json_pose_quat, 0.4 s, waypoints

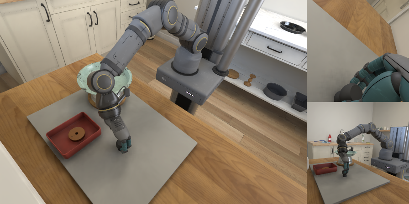R 595 77 48, 0 0 -100, 33 95 0, 26, tips 13 17 104, 17 54 105, 3 56 106. Base. Camera 786 279 555, -59 -35 -73, -61 78 12
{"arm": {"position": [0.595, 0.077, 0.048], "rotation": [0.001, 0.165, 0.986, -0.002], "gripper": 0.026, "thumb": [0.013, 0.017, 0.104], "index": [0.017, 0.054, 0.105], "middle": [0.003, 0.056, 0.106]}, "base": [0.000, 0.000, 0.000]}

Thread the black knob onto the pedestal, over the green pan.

{"arm": {"position": [0.580, 0.052, 0.130], "rotation": [0.001, 0.164, 0.986, -0.004], "gripper": 0.011, "thumb": [0.014, 0.035, 0.100], "index": [0.017, 0.043, 0.101], "middle": [0.004, 0.049, 0.102]}, "base": [0.001, 0.000, 0.000]}
